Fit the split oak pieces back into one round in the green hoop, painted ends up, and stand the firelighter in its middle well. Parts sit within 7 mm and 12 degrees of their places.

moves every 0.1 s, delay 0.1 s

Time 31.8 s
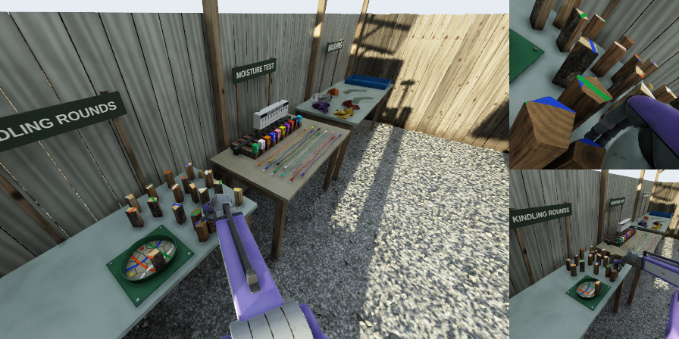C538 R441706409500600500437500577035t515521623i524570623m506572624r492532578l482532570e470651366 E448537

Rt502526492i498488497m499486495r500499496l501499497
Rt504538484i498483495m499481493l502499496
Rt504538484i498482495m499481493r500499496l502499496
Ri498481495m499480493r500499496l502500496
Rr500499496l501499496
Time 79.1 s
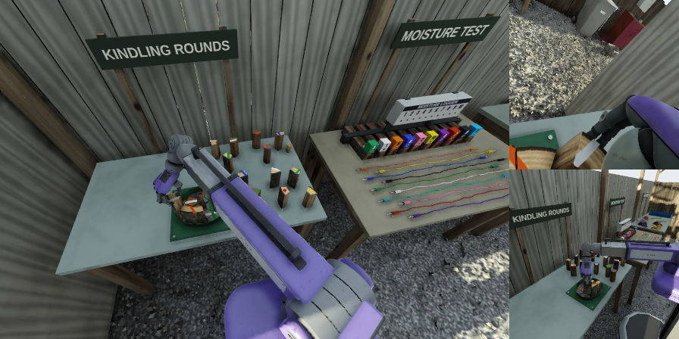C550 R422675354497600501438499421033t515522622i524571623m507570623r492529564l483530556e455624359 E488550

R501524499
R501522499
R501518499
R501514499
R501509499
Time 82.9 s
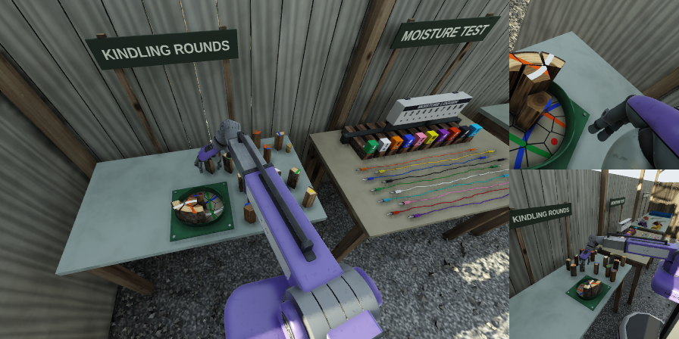C550 R452678399499600501401499484061t515510622i524585623m506585623r491531579l482532570e490626383 E488550

R532499546500522499500
R532499545501522499500
R533499545501522500500
R533500545501522500500
R532499545501522500500
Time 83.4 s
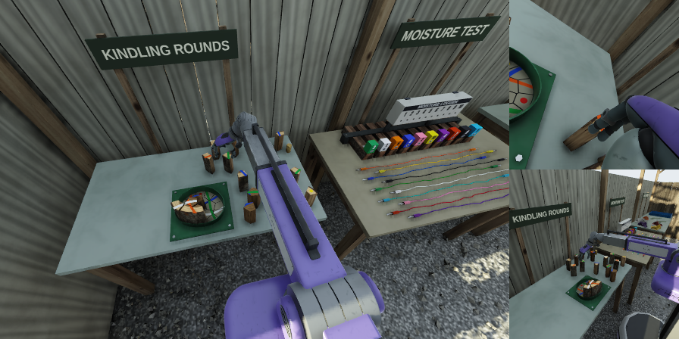C550 R467678420500600501402500520061t515510622i524585623m506585623r491531579l482532570e502626394 E488550

R532499545500522500500
R531499544500522500500
R532499545500523500500
R532499545501523499500
R532499545501523499500
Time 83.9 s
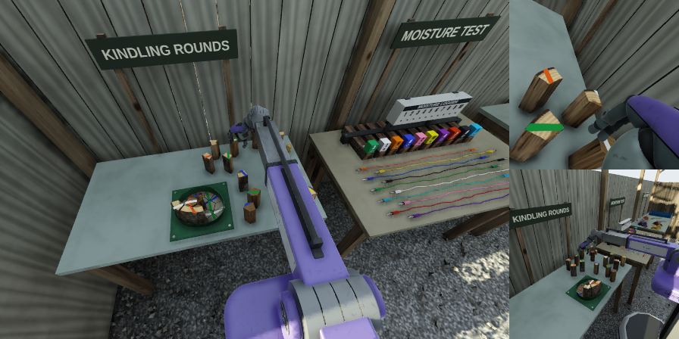C550 R481678442499600500415500553061t515510622i524585623m506585623r491531579l482532570e512627405 E488550

R532499546501522499500
R532499545501522500500
R531499545501522500500
R531499544500522500500
R527499539500519500500
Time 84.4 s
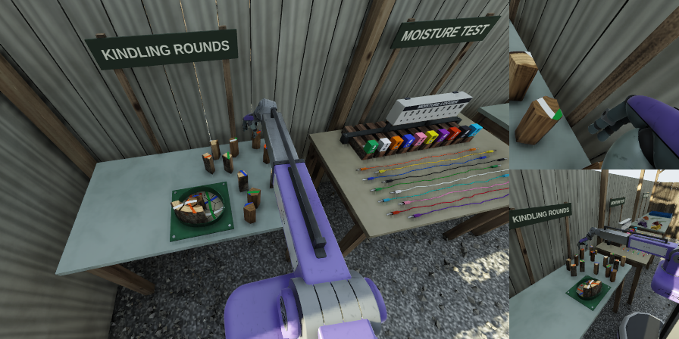C550 R496678464500600500440500580061t515510622i524585623m506585623r491531579l482532570e519627418 E488550

R522499531501516500500
R514499520501510499500
R507499509501505499500
R502499502
hold
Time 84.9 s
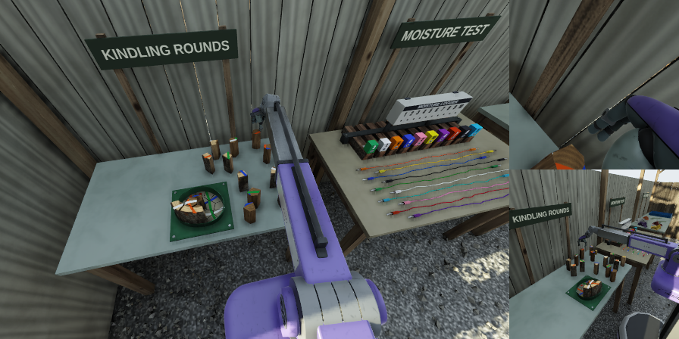C550 R505678477500600500459500591061t515510622i524585623m506585623r491531579l482532570e522627428 E488550

R501499499500500500500
R500500499
R500503499
R498508499t500501500m500498500
R499515499t500503500i500497500m500497500
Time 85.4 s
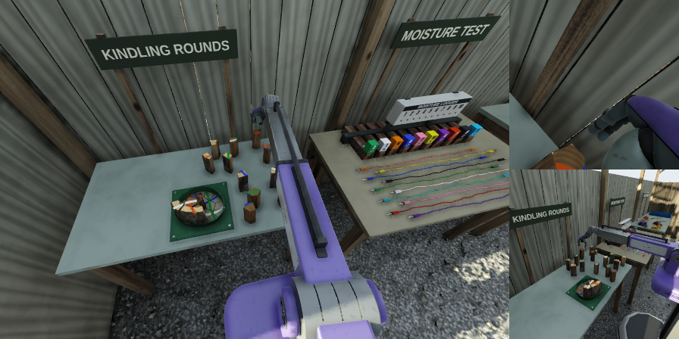C550 R504679477500600500459500591061t515510622i524585623m506585623r491531579l482532570e522627428 E488550

R500521499t500508499m500496499r500500498l501500500
R501523499t500501500i500501500m500499500r500500499l500500501
R501521499t500502500i500499500m500498500
R500513500t500503501i500495500m500495501
R500508499t500508500i500491500m500491500
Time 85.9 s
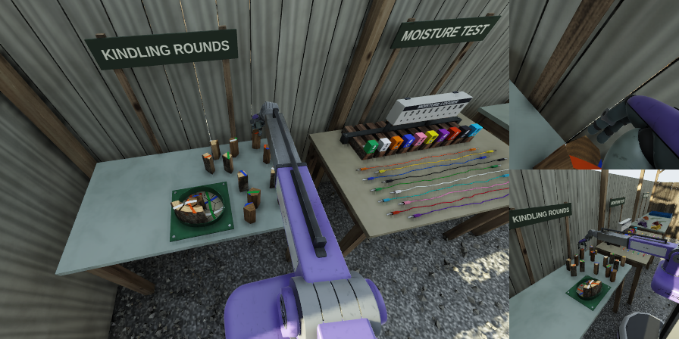C550 R504689477500600500459500591053t515514622i524583623m506581623r491531578l482532570e522635428 E488550

Rt500509500i500491500m500490500
Rt500496500i500492500m500494500
Rt501501499m500498499
Rt502518495i499489498m500492497r500499496l501500498
Rt503534489i498485497m500485494l502499496
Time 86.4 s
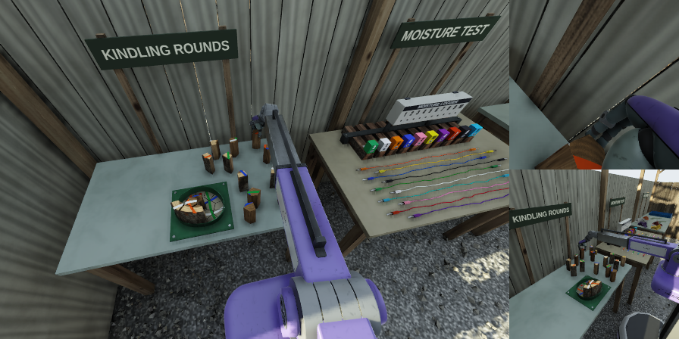C550 R504690477500600500459500591042t515516622i524574623m506572623r491531578l482532570e522637428 E488550

Rt504536487i498482496m499484494r501499496
Rt504536487i498479495m499481493r501499496l502499496
Ri498478495m499480493r500499496l501499496
Rt504536486r500499496l501499496
Rt504537486m500481494r500499496l501499496
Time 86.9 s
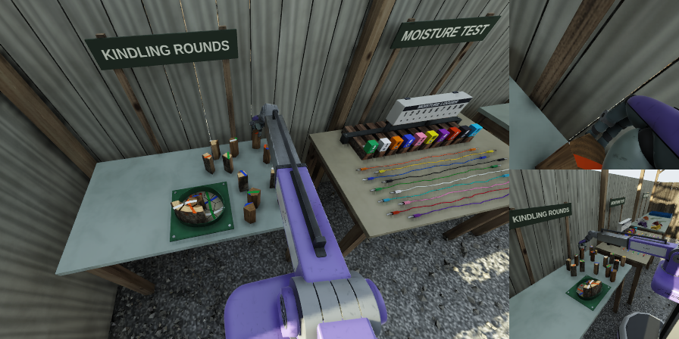C550 R504690477500600500459500591038t515518622i524573623m506571622r492530573l483530563e522637428 E488550

Ri497479496r500499496l501500497
Rm499481493r500499496
Rr500499496l500501499
R501497499500499500500
R501492499500498500500i498479495r500500496l500501499
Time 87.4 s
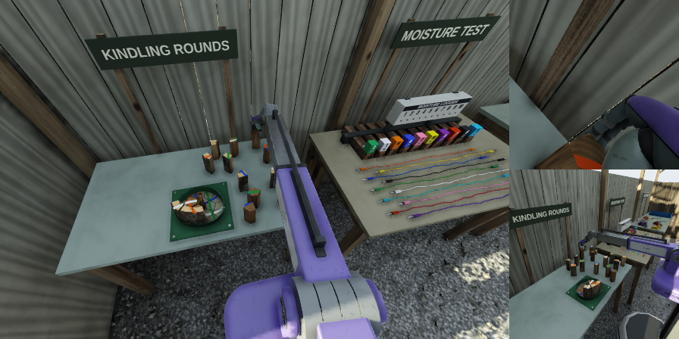C550 R504690477500600500459500591038t515519622i523573623m506571623r492528568l484530559e521637428 E488550

R501481500500495500500
R501468499500491500500
R501455499500487500500
R501446499500484500500r500500497l500500499
R500442499500483500500
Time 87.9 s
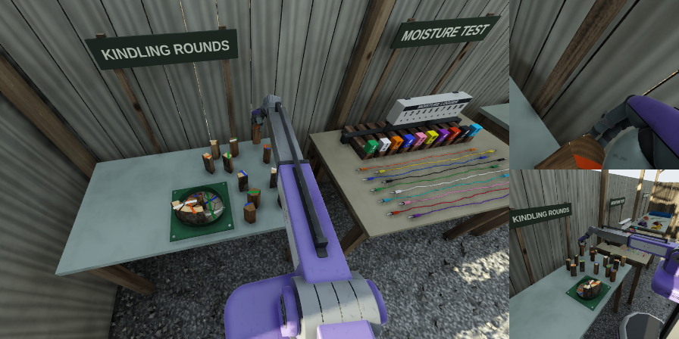C550 R504678477501600500448500585038t515518622i524573623m506571623r492528566l483531557e524629429 E488550

R499441498500482501500
R495447492499482501500
R488458482499483500500
R478474469500485500500
R470488459500487500500
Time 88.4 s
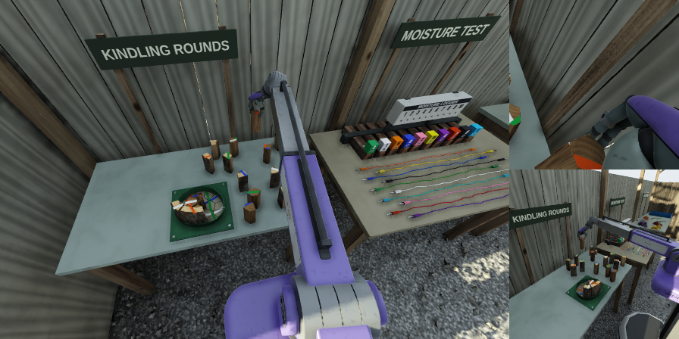C550 R501655473501600500426500567038t515518622i524573623m506571623r492528564l483531556e527607432 E488550

R465496453500487501500
R463499451499488501500
R463500450499488500500
R464499451500488500500
R464499450500488500500
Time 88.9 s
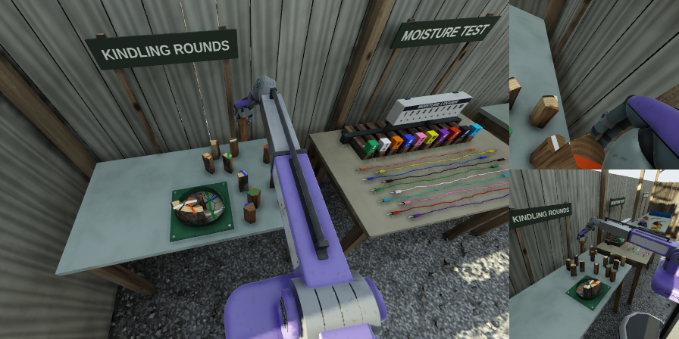C550 R485653451501600500414500551038t515518622i524573623m506571623r492528564l483531556e516605417 E488550

R464499450500488501500
R464499451499488500500
R464499451499488500500
R464499451499488500500
R464499451500488501500
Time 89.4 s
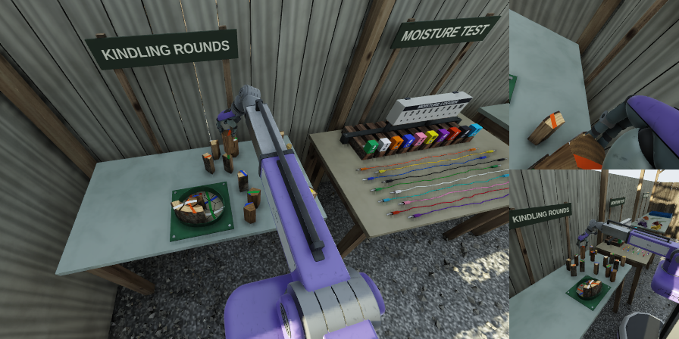C550 R468654428501600501406500534038t515518622i524573623m506571623r492528564l483531556e503606400 E488550

R464499450500488501500
R464499450499488501500
R464499450499488500500
R464499451499488500500
R464499451500488500500
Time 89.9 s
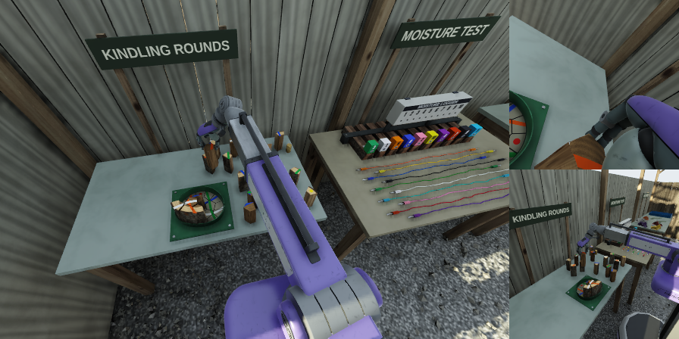C550 R451654405500600501401500515038t515518622i524573623m506571623r492528564l483531556e490606383 E488550

R464499451500487501500
R464498451500488501500
R464498451499488501500
R465498452499488500500
R467499454499488500500
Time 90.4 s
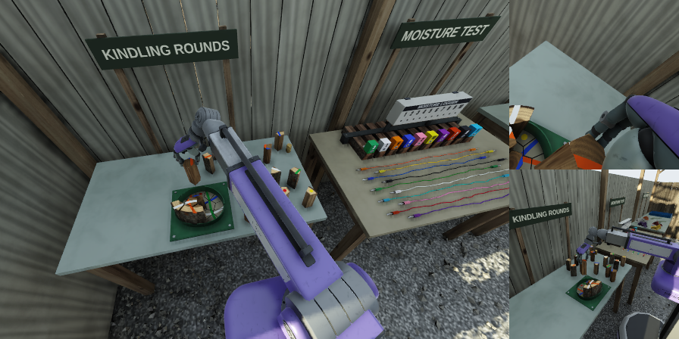C550 R434654383500600501400500495038t515518622i524573623m506571623r492528564l483531556e476606367 E488550

R472499461500490501500
R481499472500494501500
R490498484500497501500
hold
hold
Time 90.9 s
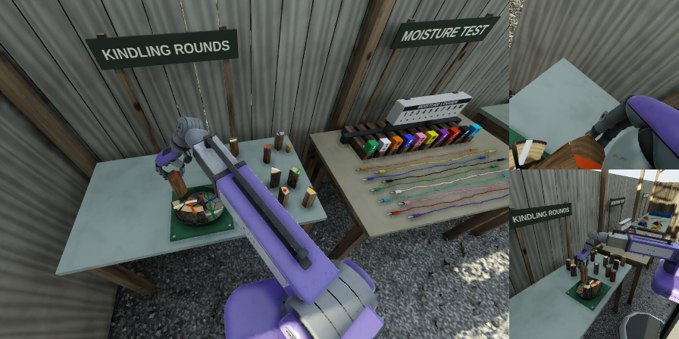C550 R424654369500600501401500484038t515518622i524573623m506571623r492528564l483531556e466607357 E488550

R501499500
hold
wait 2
R501501500499500499500
R501505500
R501512500
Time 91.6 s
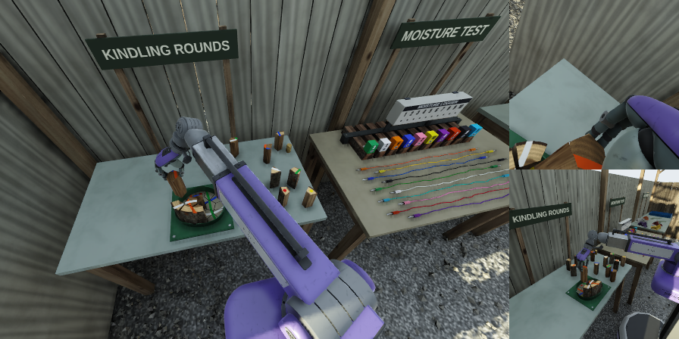C550 R423655369500600500401500483038t515518622i524573623m506571623r492528564l483531556e466607357 E488550

R501518499
R502523499
R502525499
R502526499
R502526499
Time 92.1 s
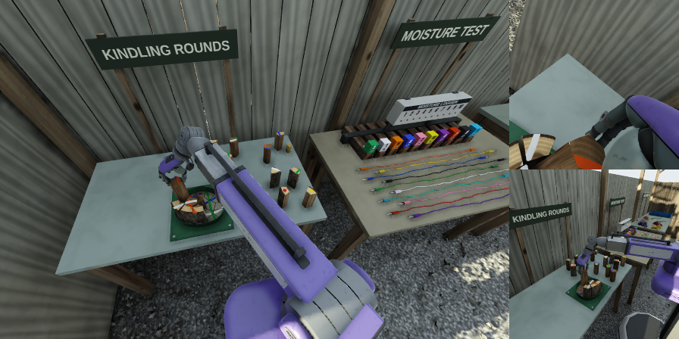C550 R424665369501600500401501483038t515518622i524573623m506571623r492528564l483531556e466614357 E488550

R504526496
R506526493
R507526492
R505526493
R504525496
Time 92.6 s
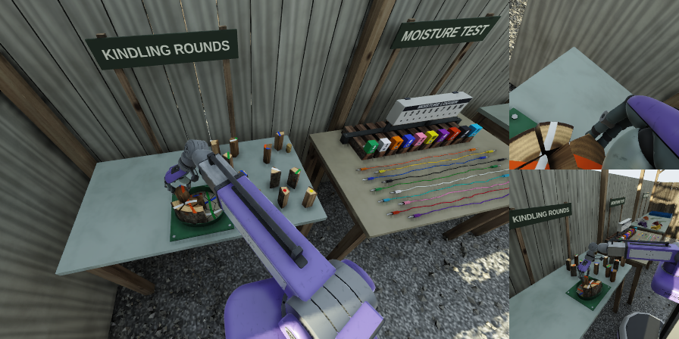C550 R425678366501600500401501483038t515518622i524573623m506571623r492528564l483531556e467625355 E488550

R502522498
R501518499
R501514499
R501509500
R501505500
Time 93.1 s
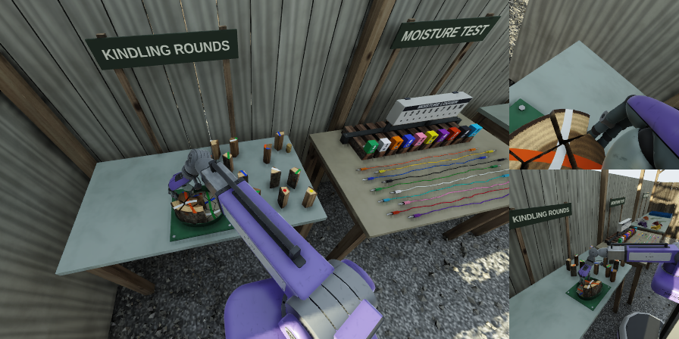C550 R426688366501600500401501483038t515518622i524573623m506571623r492528564l483531556e468634354 E488550

hold
hold
Rt502529491i499485497m500486495
Rt500510498i500495499m500495498r500500499
R501498500t500499500i500501500m500501500r500500501
Rr499500500
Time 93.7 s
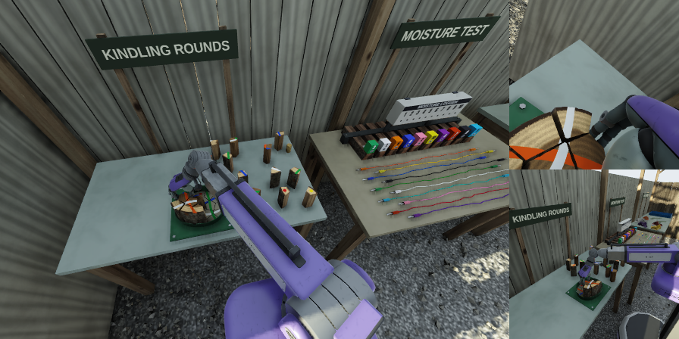C550 R426689366501600500401501483039t515518622i524573623m506571623r492528564l483531556e468635355 E488550

Ri500501500m500501500r500500499
R501499499t500500499r500500499
Rt500498500i500503500m500503500
Rt500495500i499507500m500506500r500500503l500499504
Rt500494500i499510499m500509500r500499505l500500508
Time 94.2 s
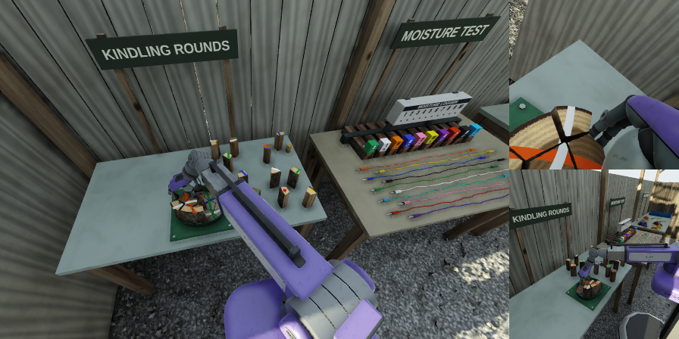C550 R426688366501600500401501483044t515515622i524576623m506574623r492528564l483531556e468635354 E488550

Rt500497500i500507500m500507500r499502508l500500506
Rt501500500i501502500r499501506l500502509
R501495500t500502500m500502500
R501487500r500501503l500501505
R502478500t500499500m500502500r500501502l500501504
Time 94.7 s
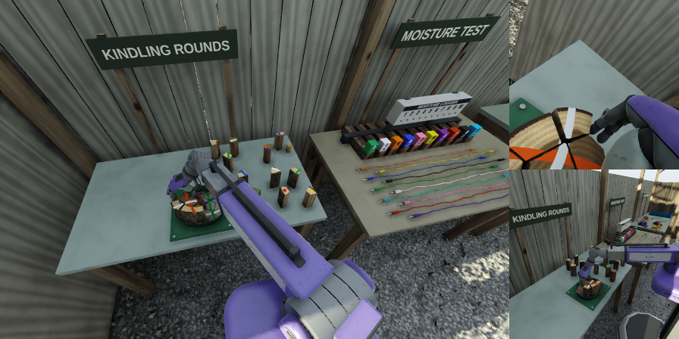C550 R426688366501600500401501483057t515511622i524584623m506583623r492529574l482531566e468635354 E488550

R504470501500499500500t500499500i500501500r500501502l500501502
R512473505r500501502l500501502
R524483511500497500500
R538494518500496500500
R548498525500494500500l500500501
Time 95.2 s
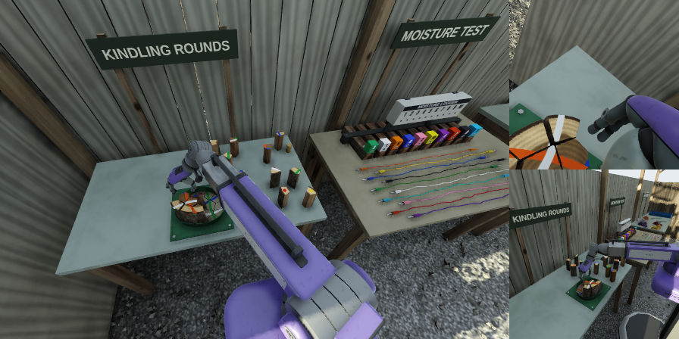C550 R429678368501600500402501482059t515511622i524584623m506584623r492531578l482532570e471626356 E488550

R554500528500494500500
R555500528500494500500
R556501528500494500500
R556501528500494500500
R556501529500494499500
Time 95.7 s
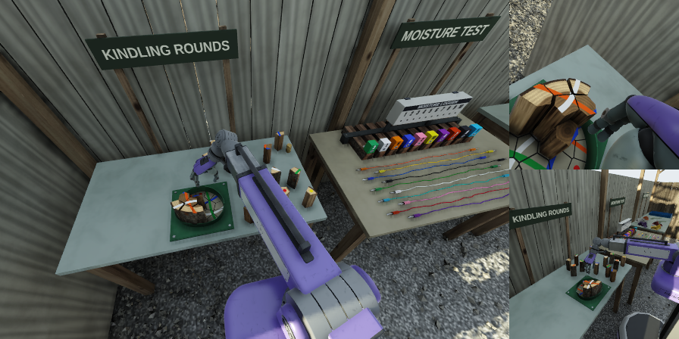C550 R453678380500600500404500473059t515511622i524585623m506584623r492531578l482532570e489626369 E488550

R556501528500493499500
R555501528500493499500
R554501527500494499500
R546500523500495499500
R533500517500496499500
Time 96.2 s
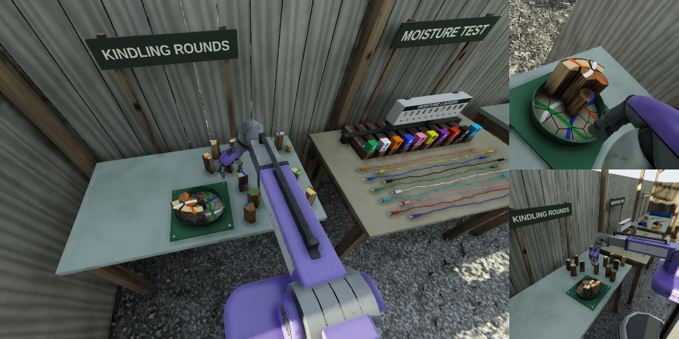C550 R477679393500600500407500463059t515511622i524585623m506584623r492531578l482532570e508627383 E488550

R519500509
hold
R503499500500500500500
hold
hold
R501503499500499500500
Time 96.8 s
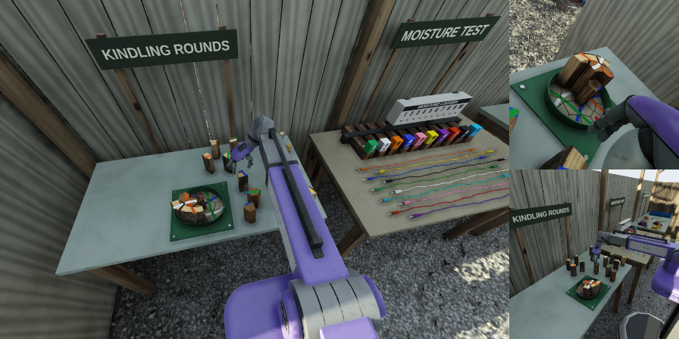C550 R486679398500600500408500460059t515511622i524585623m506584623r492531578l482532570e515627388 E488550

R501508499500498500500t500501500i500499500m500498500
R501515499t500502500m500499500
R500520499t501509499i499496500m500495499r500500498l501500499
R501521499t500501500i500499500m500499500r499500500l501500500
R501519500t500502500i500497500m500497500
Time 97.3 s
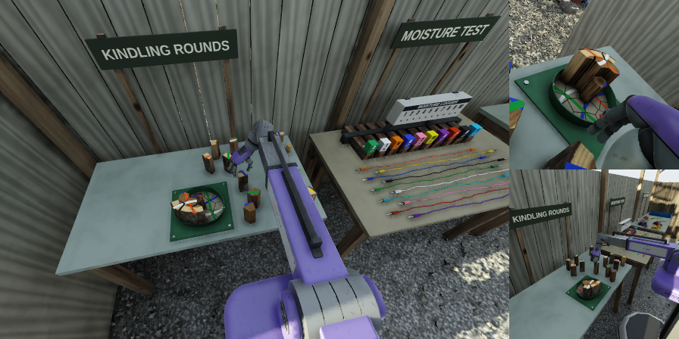C550 R486685398500600500409500458051t515516621i524582623m506581623r492531578l482532570e515632389 E488550

R501513500t499503501i500495500m500495501l500500501
R501507500t500508500i500491500m500491500
Rt500509500i500490500m500489500
R501500499t500507500i500494500m500494500
Rt500496500m500499500
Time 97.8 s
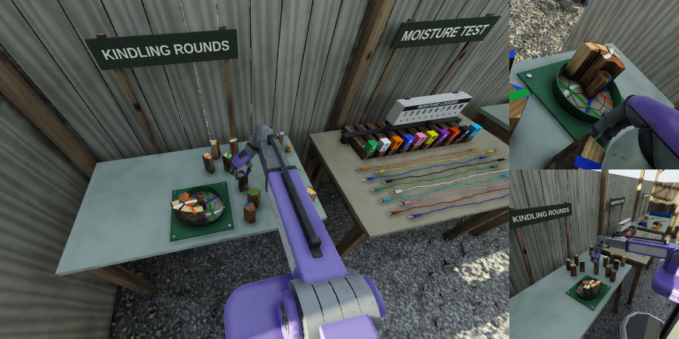C550 R487690398500600500409500458039t515519622i524574623m506572623r491531578l481532570e515637389 E488550

Rt502512496i499490498m500493497r501500497l501500499
Rt503527491i498483497m500486495r501499496l502499496
Rt505536486i498481495m499483493
Rm499484494r500499496l502500496
Rt504536486i498478495m499481493r500499496l502500496
